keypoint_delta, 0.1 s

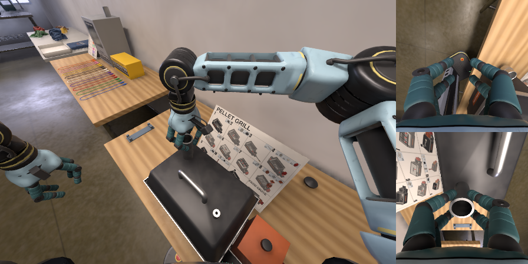R -35 333 269, -1 100 1, -70 0 -71, 17, tips 20 -16 129, 19 17 130, -19 16 130, -19 -17 130. L -387 394 159, 0 100 0, 51 0 86, 27, tips 18 22 131, 19 -22 131, -19 -22 131, -19 22 131. Base. Head 0 47. Camera 660, 0 73 68, 100 0 0

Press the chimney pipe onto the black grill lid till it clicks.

R500499500489501490510501511t499515493i500474486m500474485r500526485 L500500500502500504498500496t500500500i500500500m500500500r500500500 B500500500
